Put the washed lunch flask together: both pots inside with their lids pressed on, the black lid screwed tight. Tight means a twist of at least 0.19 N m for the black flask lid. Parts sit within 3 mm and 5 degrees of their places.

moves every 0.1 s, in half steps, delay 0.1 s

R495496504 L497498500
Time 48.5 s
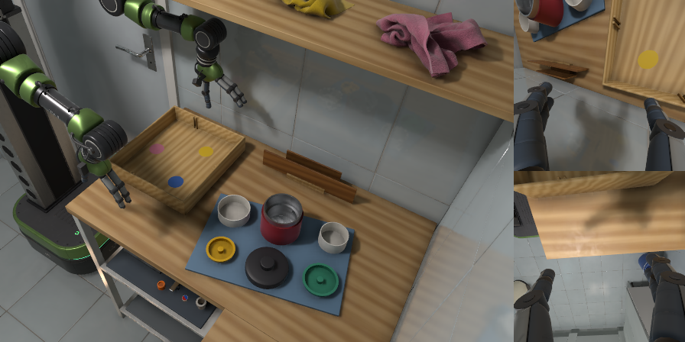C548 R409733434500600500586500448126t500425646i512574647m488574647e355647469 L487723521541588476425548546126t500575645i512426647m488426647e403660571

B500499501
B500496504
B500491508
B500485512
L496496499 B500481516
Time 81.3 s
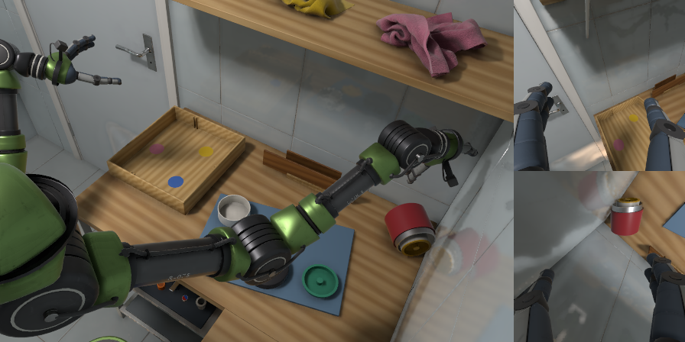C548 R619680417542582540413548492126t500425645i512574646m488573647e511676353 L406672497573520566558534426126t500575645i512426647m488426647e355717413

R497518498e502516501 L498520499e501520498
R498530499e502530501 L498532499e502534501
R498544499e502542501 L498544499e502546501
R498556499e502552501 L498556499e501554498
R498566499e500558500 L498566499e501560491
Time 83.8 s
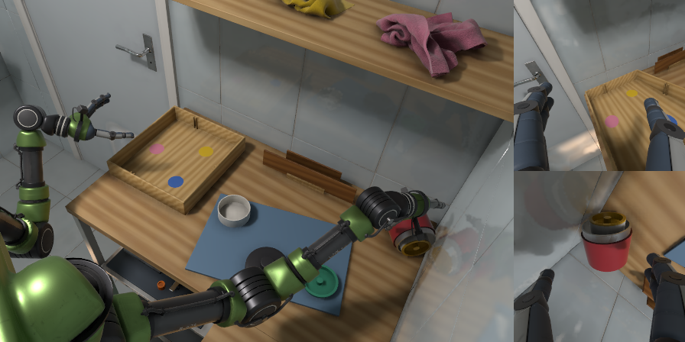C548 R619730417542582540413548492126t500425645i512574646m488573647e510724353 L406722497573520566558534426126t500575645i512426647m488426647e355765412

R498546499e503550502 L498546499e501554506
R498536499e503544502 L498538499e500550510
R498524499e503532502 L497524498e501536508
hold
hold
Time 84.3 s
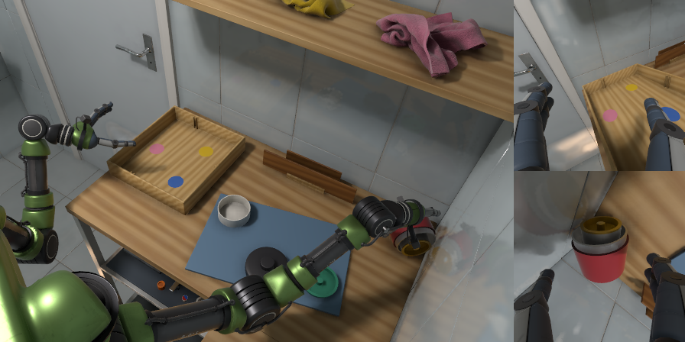C548 R619738417542582540413549492126t500425645i512574646m488573647e511734353 L406730497573520566558534426126t500575645i512426647m488426647e355775413

R497500498 L498502499
hold
hold
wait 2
R504512505
R512528511
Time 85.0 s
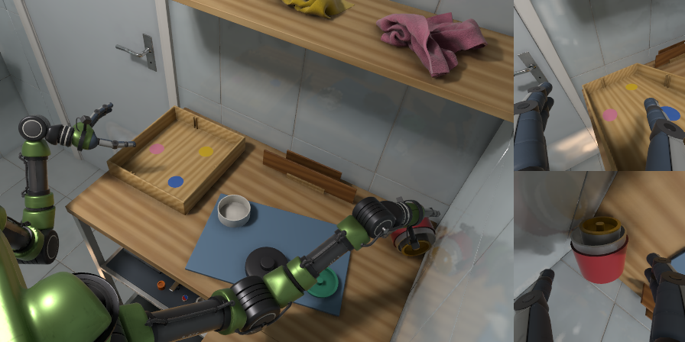C548 R619739417542582540413549492126t500425645i512574646m488573647e511735353 L406731497573520566558534426126t500575645i512426647m488426647e355776414

R519542518
R524550522
R524554525
R523554524
R519546521
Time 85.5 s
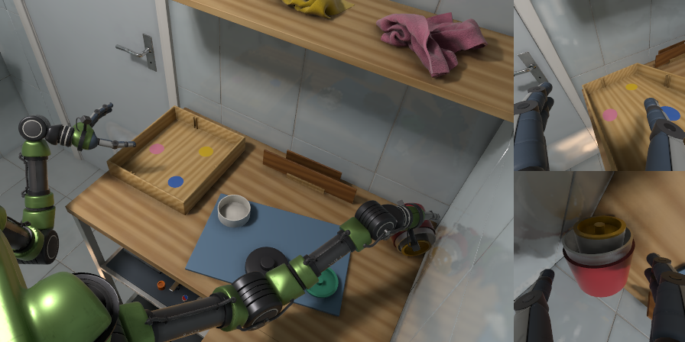C548 R623747421541582540413548492126t500425645i512574646m488573647e512732355 L406731497573520566558534426126t500575645i512426647m488426647e355776414

R516538516
R514530515
R513526512
R512526511
R512524511
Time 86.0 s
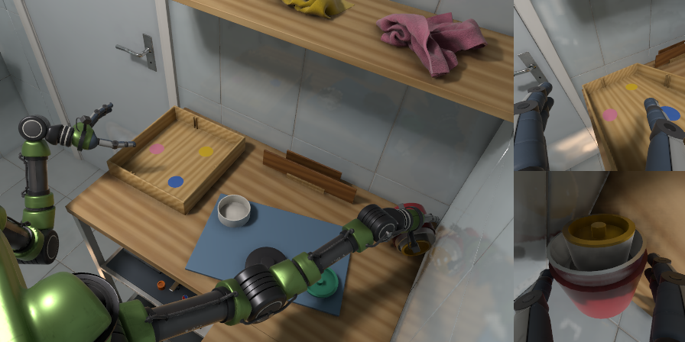C548 R627755425541582540413548492126t500425645i512574646m488573647e514726357 L406731497573520566558534426126t500575645i512426647m488426647e355776413

R510524510
R509522509
R505516506
hold
hold
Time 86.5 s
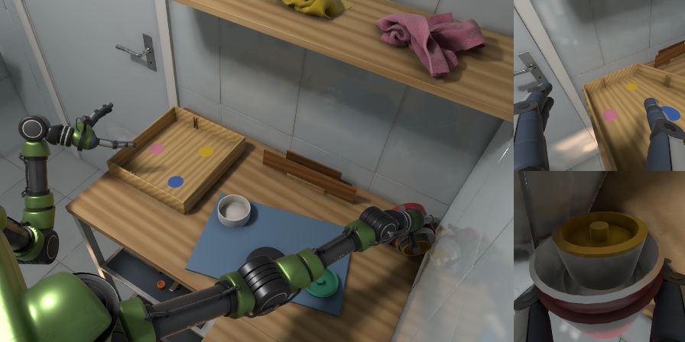C548 R629759427542582540413549492126t500424645i512575646m488573647e516720358 L406731497573520566558534426126t500575645i512426647m488426647e355776413

hold
Ri500499501
Rt500502501i500498501
Ri500498501m500496500
Rt500501501m500489500
R497500498500502500500t500513505i500490504m500491503
Rt500527507i500479506m500485505
Rt500538507i500471506m500477506
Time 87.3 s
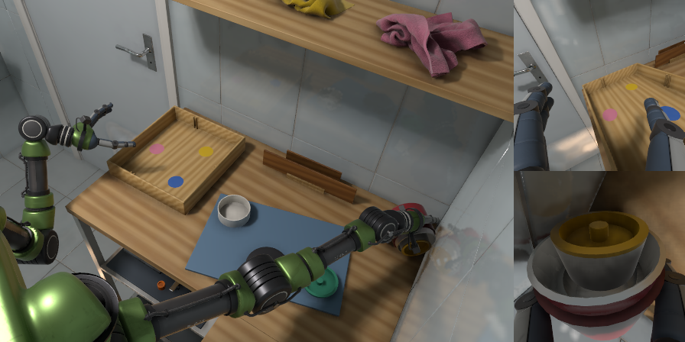C548 R629759427542581540413549492126t500426646i512574647m488568647e516720358 L406731497573520566558534426126t500575645i512426647m488426647e355776413

Ri500472506m500475505
R497502498500502500500m500474505
Rt500531505i500476506m500473505
hold
R497502498500502500500
R497500498
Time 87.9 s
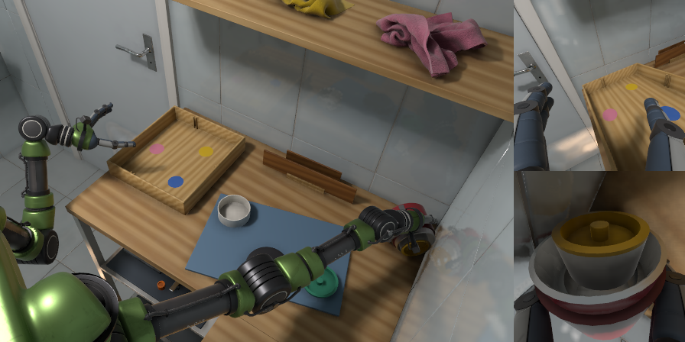C548 R629759427542581540413549493121t500431647i512570647m488568648e516720359 L406731497573520566558534426126t500575645i512426647m488426647e355776413

R492494497
R487486498
R481478496500498500500
R476470495
R472462495493496500500
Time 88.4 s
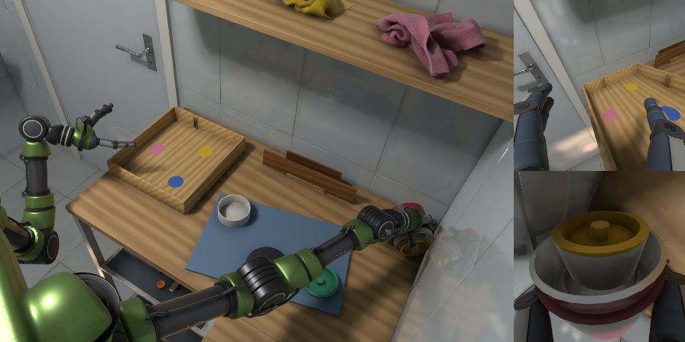C548 R628759427542582539413548493121t500431647i512570647m488568648e515723358 L406731497573520566558534426126t500575645i512426647m488426647e355776414

R465460497486498500500
R458456497478498499500
R452456498474500499500
R452458498473500496500
R458464497475500497500
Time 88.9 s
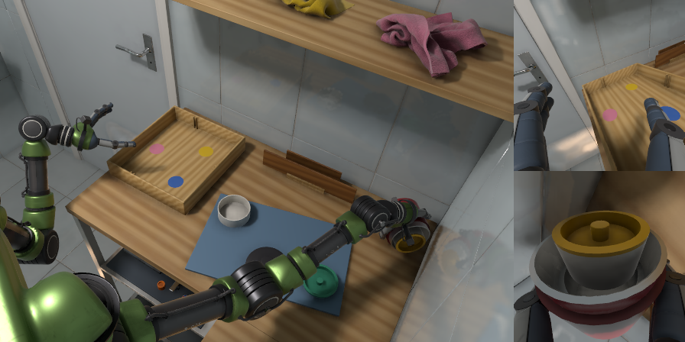C548 R622753426542585532413548487121t500431647i512570647m488568648e511728359 L406731497573520566558534426126t500575645i512426647m488426647e355776413

R471476496
R484482498
hold
hold
R497494498t500529505i500475506m500472505
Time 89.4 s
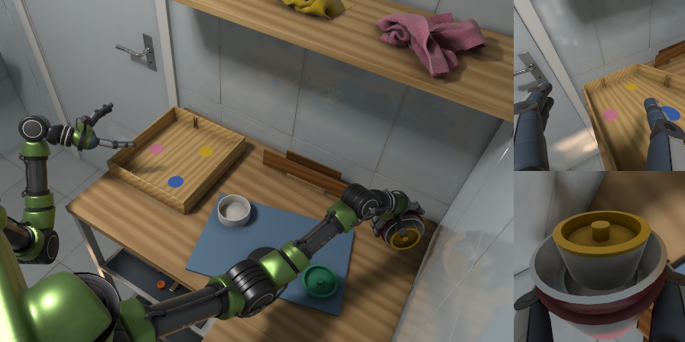C548 R617749426543587522414547482121t500431647i512570647m488568648e509730361 L406731497573520566558534426126t500575645i512426647m488426647e355776413

hold
L497498498
R497490498 L497494498
R497480498e500482503 L497484498e501486498
R497466498e500468503 L498472499e501472498
R497452498e500452503 L498458499e501458498
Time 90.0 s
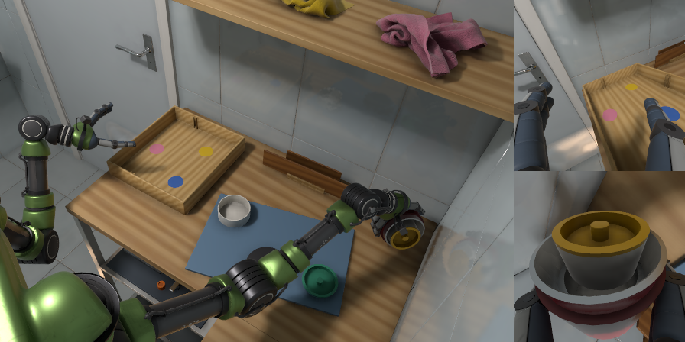C548 R616748426543587522414547482121t500431647i512570647m488568648e508730361 L406730497573520566558534426126t500575645i512426647m488426647e355775414

R497442498e500444503 L498446499e502448501
R497432498e502436504 L497434498e501442506
R497424498e504430505 L497426498e502438511
R497426498e502432504 L497430498e503438507
R497430498e502434504 L498434499e502440504
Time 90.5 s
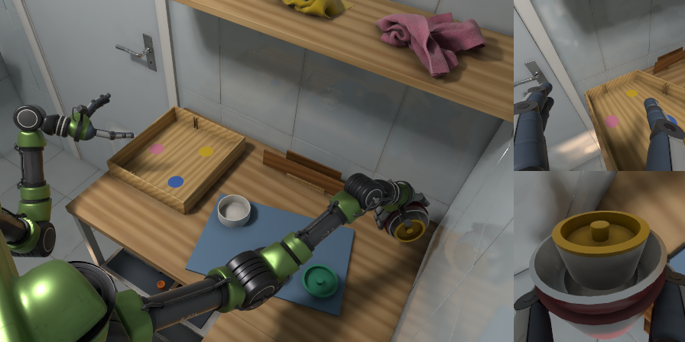C548 R616736426543587522414547482121t500431647i512570647m488568648e509717362 L406718497573520566558534426126t500575645i512426647m488426647e355763415

R497434498e502436504 L498438499e502442501
R497434498e502436504 L498438499e502442501
R497434498e502436504 L498438499e502442501
R497436498e500436503 L497440498e501442498
R497436498e500436503 L497440498e501442498
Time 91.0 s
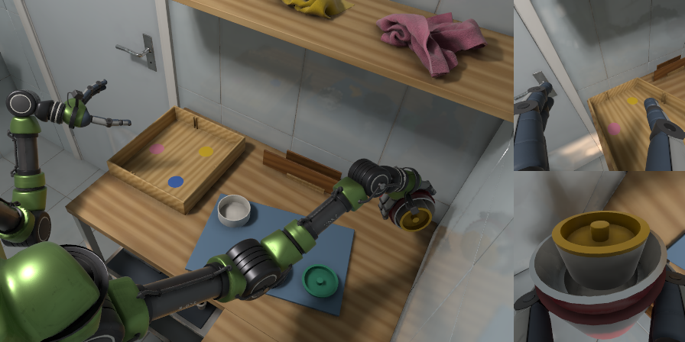C548 R616725426543587522414547482121t500431647i512570647m488568648e509708362 L406707497573520566558534426126t500575645i512426647m488426647e355754415

R497436498e500434503 L497440498e501442498
R497434498e502434504 L498438499e502440501
R497434498e502434504 L498438499e502440501
R497434498e502434504 L498440499e502440501
R497436498e500436503 L497442498e501442498
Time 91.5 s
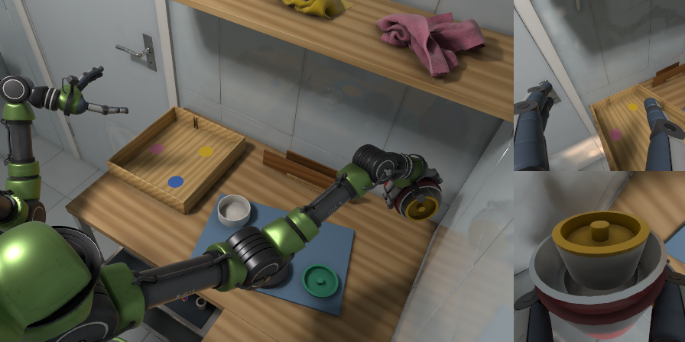C548 R616713426543587522414547482121t500431647i512570647m488568648e509694362 L406694497573520566558534426126t500575645i512426647m488426647e355740415

R497436498e502436504 L497440498e501442498
R497436498e500436503 L497440498e501442498
R497436498t500528505i500474506e500434503 L497438498e502440501
R497436498e500434503 L497440498e502440501
R497438498e500436503 L497442498e501442498
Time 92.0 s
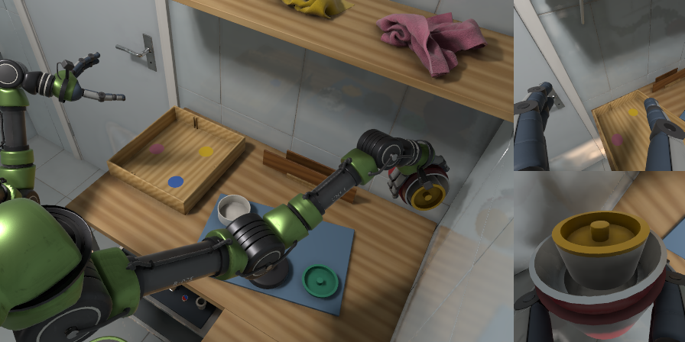C548 R617701426543587522414547482121t500431647i512570647m488568648e509683362 L406683497573520566558534426126t500575645i512426647m488426647e355728415

R497442498e500438503 L498448499e501444496
R497452498e499444502 L498456499e501448491
R497466498e500458503 L498470499e500462493
L497482498
hold
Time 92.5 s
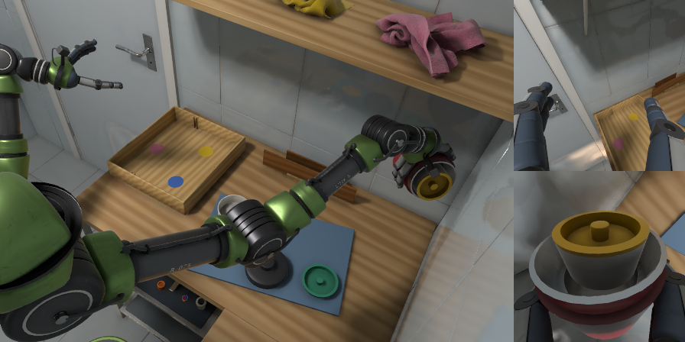C548 R617693426543587522414547482121t500431647i512570647m488568648e509674361 L406675497573520566558534426126t500575645i512426647m488426647e355720413

hold
hold
R487500501497500493500 L505512493497502500500
R478512504497498488500 L511530488493504500500
R461530509495496477500 L518548481486506500500
